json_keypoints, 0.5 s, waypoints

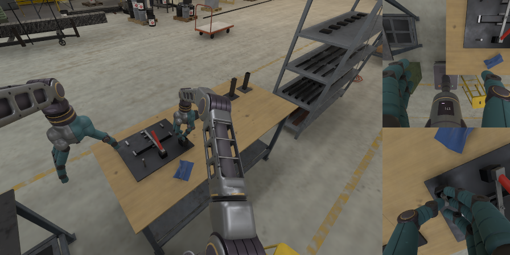R 791 -592 1023, 3 9 -100, 38 92 9, 9, tips 0 -20 231, 37 5 232, 0 18 236, -37 3 232. L 696 -4 1337, 0 0 -100, 0 -100 0, 202, tips 0 120 232, 37 -117 234, 0 -117 234, -37 -117 234. Camera 43 -56 1991, 55 -45 -70, -63 -77 0
{"right": {"points": [787.6, -602.4, 1142.0, 785.1, -605.2, 1021.2, 796.4, -578.1, 1023.9], "thumb": [0.0, -19.5, 230.6], "index": [36.8, 5.0, 232.1], "middle": [0.0, 18.2, 235.5], "ring": [-36.8, 2.5, 232.3]}, "left": {"points": [696.5, -4.3, 1456.6, 696.2, -114.9, 1336.3, 696.4, 106.8, 1336.8], "thumb": [0.0, 119.6, 231.8], "index": [36.8, -116.9, 234.5], "middle": [0.0, -116.9, 234.5], "ring": [-36.8, -116.9, 234.5]}}

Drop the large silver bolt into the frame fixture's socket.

{"right": {"points": [787.0, -602.6, 1125.2, 787.2, -601.4, 1004.8, 794.9, -583.0, 1006.6], "thumb": [0.0, -12.2, 227.3], "index": [36.9, 4.9, 232.1], "middle": [0.0, 5.8, 231.0], "ring": [-36.9, 2.4, 232.4]}, "left": {"points": [696.6, -4.5, 1456.4, 696.3, -115.2, 1336.3, 696.6, 106.5, 1336.5]}}
